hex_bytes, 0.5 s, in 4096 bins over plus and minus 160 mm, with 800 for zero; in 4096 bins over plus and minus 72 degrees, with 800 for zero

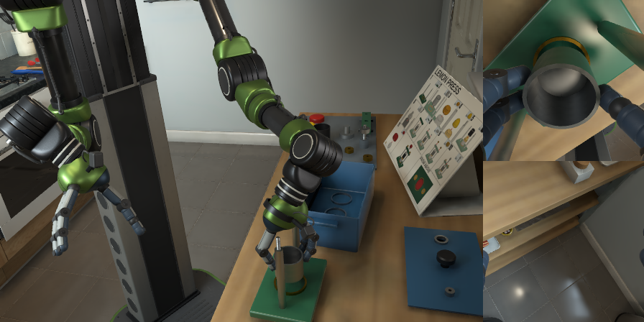R -287 454 620, 29 71 -64, -68 -32 -66, 126, tips 0 -75 146, 12 74 147, -12 74 147. L 38 613 711, 0 100 2, -92 1 -40, 52, tips 0 34 145, 12 -35 147, -12 -35 147. Base. Camera 707, -4 47 88, 100 9 0

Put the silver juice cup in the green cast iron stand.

800800800800800800000800800800800800800800800800804800926800800800B3D800800800800800800800800800800800800
